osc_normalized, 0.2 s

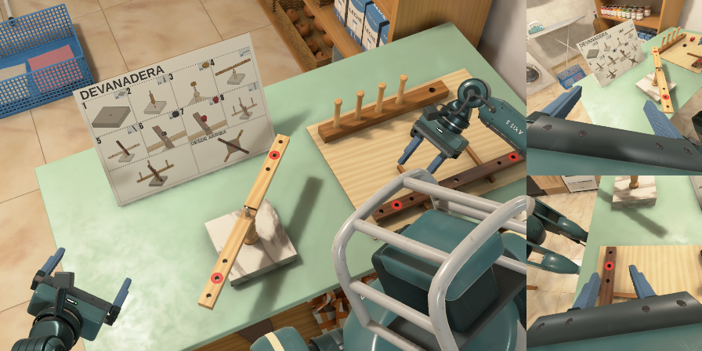R 434 -261 117, -17 68 -72, 97 25 1, 52. L 359 439 336, 76 -44 -48, -63 -69 -36, 110. Base. Camera -190 323 1291, 53 -19 -83, -39 -92 -4

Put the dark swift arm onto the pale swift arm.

[-0.049, -0.267, -0.081, 0.003, -0.002, -0.105, 0.06, 0.000, 0.000, 0.000, 0.000, 0.000, 0.000, -1.00, 0.000, 0.000, 0.000]
